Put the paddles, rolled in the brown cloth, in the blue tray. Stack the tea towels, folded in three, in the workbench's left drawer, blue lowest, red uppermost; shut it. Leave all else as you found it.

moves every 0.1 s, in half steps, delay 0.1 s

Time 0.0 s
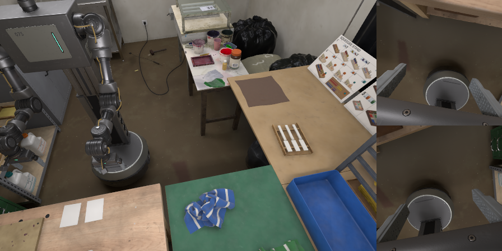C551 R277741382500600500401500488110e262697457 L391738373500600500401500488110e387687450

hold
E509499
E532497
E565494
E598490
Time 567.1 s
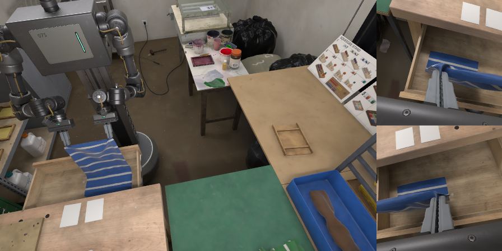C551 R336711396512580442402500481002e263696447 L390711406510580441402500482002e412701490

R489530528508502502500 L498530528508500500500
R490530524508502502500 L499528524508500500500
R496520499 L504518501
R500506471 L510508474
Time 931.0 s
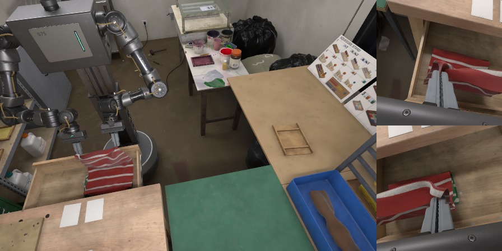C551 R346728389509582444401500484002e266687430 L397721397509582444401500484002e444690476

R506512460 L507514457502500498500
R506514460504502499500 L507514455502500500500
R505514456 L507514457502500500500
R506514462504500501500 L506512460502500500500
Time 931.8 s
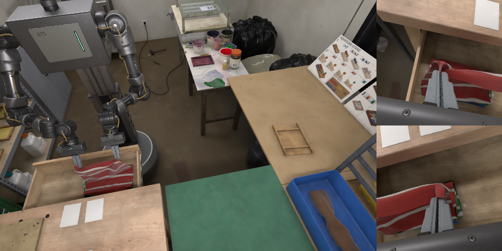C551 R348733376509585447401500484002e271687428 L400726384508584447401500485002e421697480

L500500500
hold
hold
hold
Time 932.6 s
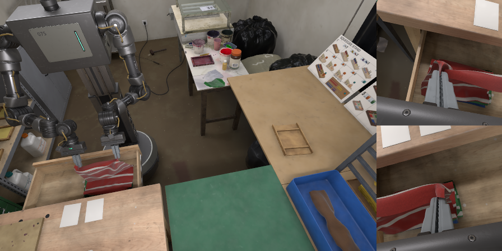C551 R348733376509585447401500484002e271687428 L400726384508584447401500485002e421697480

hold
R503504486502500500500 L503502484502498498500
R505506475 L506506469504498499500
R506506469504498501500 L506508462504500501500
R505506466506498501500 L505508464504500501500
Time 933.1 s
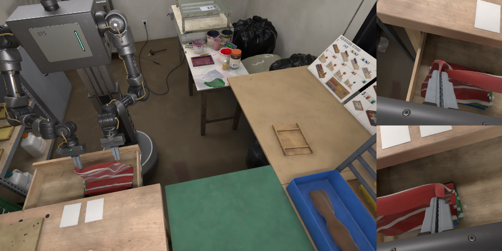C551 R349734372508585448401500484002e274686428 L400726380509585449401500484002e415697477

R506506471e523494488 L505506464504498501500
R506506473504500501500e518490483 L507506467504498501500
R505514475506500501500 L506520471506500501500
R503524476508500502500 L506532473508500502500
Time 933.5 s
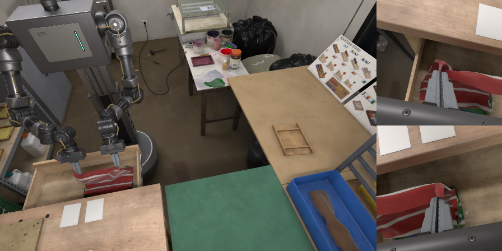C551 R350735366508587452401500483002e279685425 L402728372508587452401500483002e409695471

R503528476508500502500 L503538476508500502500
R502528478508500500500 L503538476506500499500
R502526480508500502500 L505536476506500499500
R502526480506500501500 L504536478508500502500
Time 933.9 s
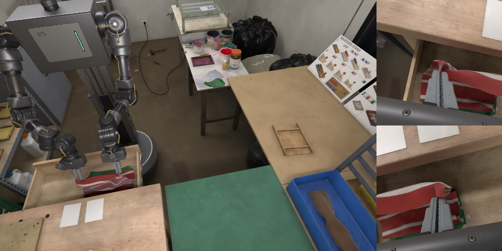C551 R351742360508590458401500483002e284683422 L402737367508590457401501483002e403693465

R503526484506500501500 L502534482508500502500
R501526486508500502500 L501532486506500501500
R500524488508500502500 L501528486506500501500
R502526490506500501500 L503528486508500502500
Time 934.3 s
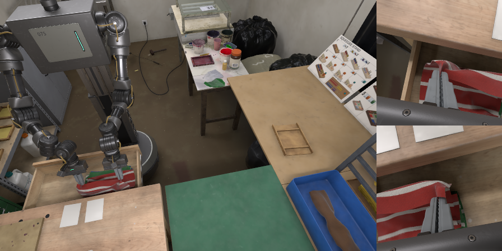C551 R351747357506593463401500483002e288681420 L403745363507592462401500483002e401689459

R502526490506500501500 L503528486508500502500
R502522492506500499500 L502528490506500501500
R498512508 L499514506
R493500523 L495502524
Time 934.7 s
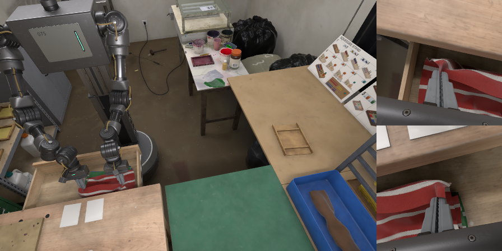C551 R352752355506594467402500483002e292679419 L403750360506594467401500483002e400686454

R491494533 L493496533
R493494533 L495494534
R495500532 L495500532502500500500
R494502527502500502500e490510510 L496504530
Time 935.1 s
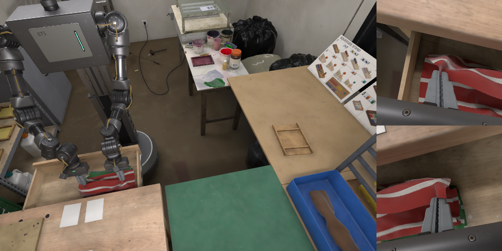C551 R350752362507594467402501483002e287684423 L402750367506594467401500483002e400691462

R495504525504500503500 L494506527
R495502525 L494506527502500500500
R496502530 L494504529
R496504530502500500500 L494504531502500500500
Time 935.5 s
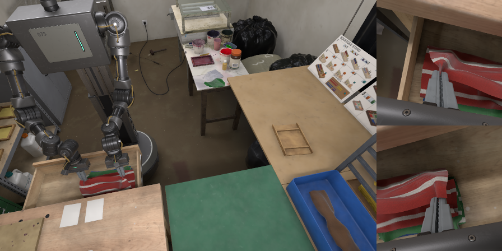C551 R349753368505595468402500482002e285686426 L401751373506595468402500483002e401694468

R495508525504500501500 L494508527502500500500
R495514524 L497514526504500501500
R497514524504500501500 L495516524504500501500
R497514526 L495514524504500501500
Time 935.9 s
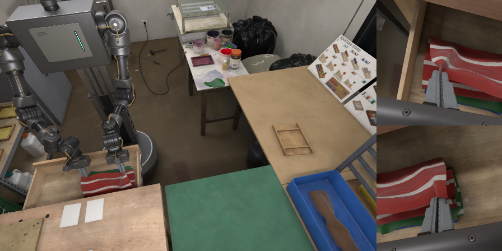C551 R348755373505595470402500482002e284688430 L400753379505595470402500483002e401695472

R494514527504500501500 L495514525504500501500
R495512524 L495514525504500501500
R497506514 L497510516
hold
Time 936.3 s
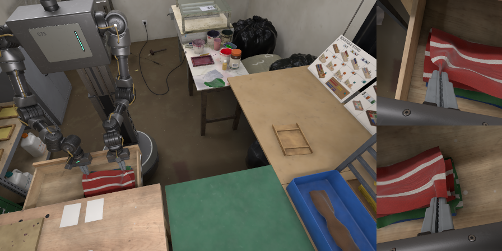C551 R347757378505596472402500482002e283690432 L399756384505596472402500483002e401696475

hold
hold
hold
R498508508504500499500 L498508508502500500500
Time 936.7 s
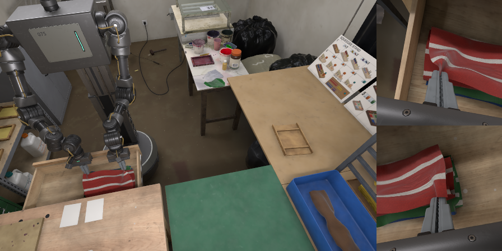C551 R347757379505596472402500482002e282690433 L399757384505596473402500482002e401697475

R497518514506500499500 L497518516506500501500
R497522516506500501500 L496522518506500501500
R497520514506502501500 L497520516506500501500
R497520516508500502500 L497522516506500501500
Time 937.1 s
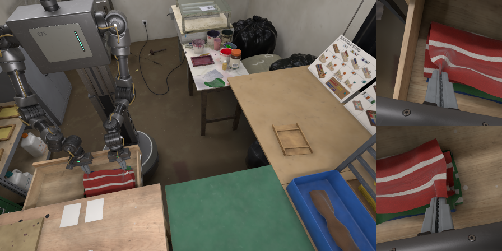C551 R346761381504597476402500482002e283691434 L398760387504597476402500482002e400697476

R497520516508500502500 L497522516506502501500
R497520516506500501500 L498520518508502500500
R497520516506500501500 L498522518508500500500
R495524513508500502500 L499524516506500501500
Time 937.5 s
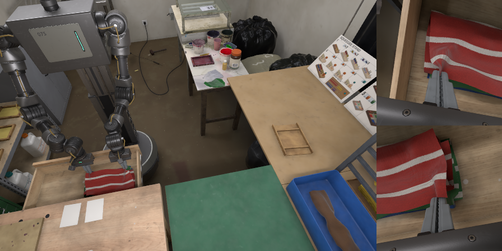C551 R346765384504598480402500482002e284691435 L398764390503598481401500483002e399697476

R496526511508500502500 L497526516508500502500
R496528511508500502500 L499528514508500502500
R496526511506500501500 L500526512508500502500
R498516508504502501500 L500516508
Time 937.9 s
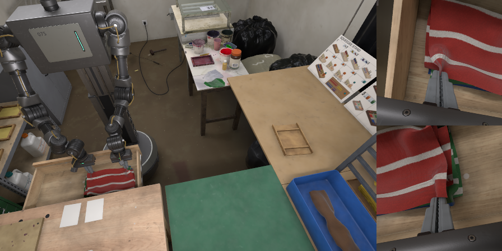C551 R345771387503599486402500482002e287691435 L397770394503599486401500483002e398696475

hold
R498500502500500500500 L500500502
hold
R498500500
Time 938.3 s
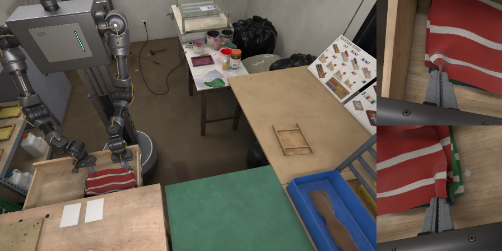C551 R345773388502599488401500483002e287691435 L397772395502599488401500483002e398696475

R500500500500500500510 L500500500500500500510
R498500500500500500508e499496494 L504500501500500500508
R496498499500500500518 L505498503500500500518
R495498497 L505498505
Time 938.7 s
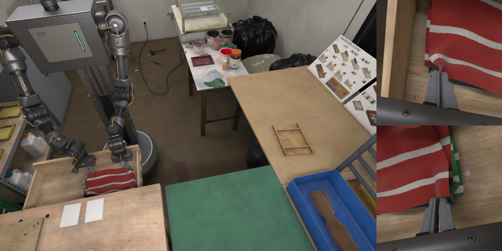C551 R344773388503599488402500483011e287691435 L397772395502599488401500483002e398696475

R496498499500500500521 L505498505500500500518
R494496499 L507498504
R492494498500500500510 L507496504500500500510
R490494500 L507494504
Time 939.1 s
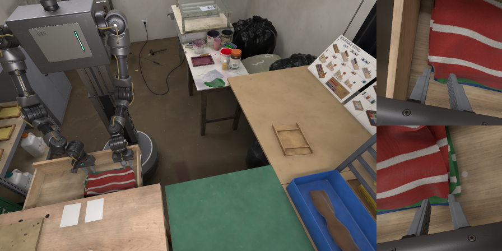C551 R343772387503599488402500483037e285691435 L399772396502599488401500483037e399697476

R490494500 L509494504
R492482500 L507480504498500500500
R496466501496500499500 L504464503496500499500
R498456502494500499500 L502456502496500499500
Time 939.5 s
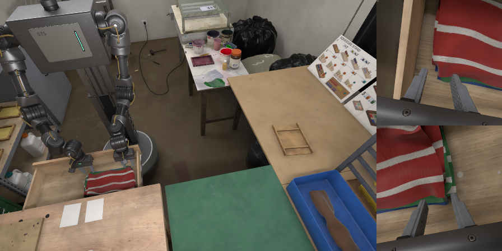C551 R341769387503599487402500483040e283692436 L400768396502599487401500483040e400698479

R497454504494500499500 L501454504494500499500
R490450508492500500500 L508448510490500498500
R479446512486500499500 L513440517486500497500
R472446517484500497500 L516436520484500497500
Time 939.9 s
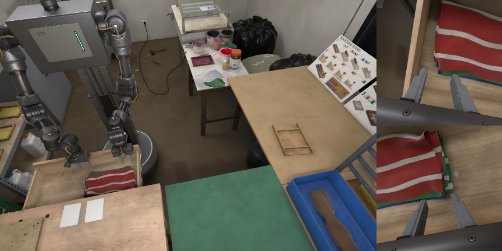C551 R340760388503598483402500482040e281694441 L401759397503598482401500483040e404699483

R472446519484500497500 L516434522484500497500
R472444519482500498500 L516434522484500497500
R472444517482500498500 L518434522482500496500
R472444517484500497500 L518434522482500496500
